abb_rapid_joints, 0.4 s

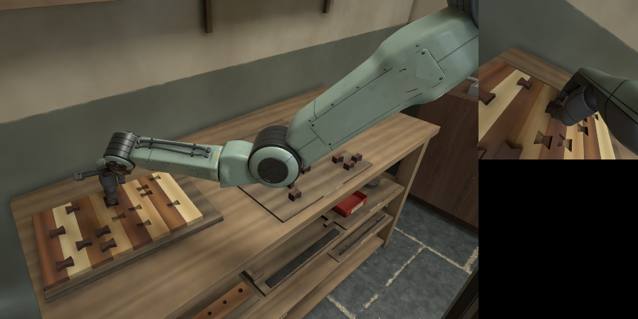R joints -29 37 53 -29 -58 58, 770 306 67, 12 11 -99, 95 -31 8, 1, tips 20 41 148, 21 69 150, 8 53 78, -13 51 70. Torso joints 701. Base. Camera 38 557 649, 56 -61 -56, -74 -67 0
MoveAbsJ [-29.1,37.3,53.3,-28.7,-58.3,57.7], vmax, fine, tool0;
g_MoveTo 0.9;
Set_thumb [19.6,41.5,148.1];
Set_index [21.5,69.4,150.3];
Set_middle [8.3,53.5,78.3];
Set_ring [-13.2,51.2,69.7];
Set_torso [700.5];
Set_base [0.0,0.0,0.0];

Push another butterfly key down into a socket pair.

MoveAbsJ [-29.1,37.6,51.7,-29.1,-57.0,58.6], vmax, fine, tool0;
g_MoveTo 0.5;
Set_thumb [20.2,47.7,146.5];
Set_index [22.4,62.9,148.4];
Set_middle [8.2,52.9,78.7];
Set_ring [-13.2,51.3,69.7];
Set_base [-0.2,0.0,0.0];
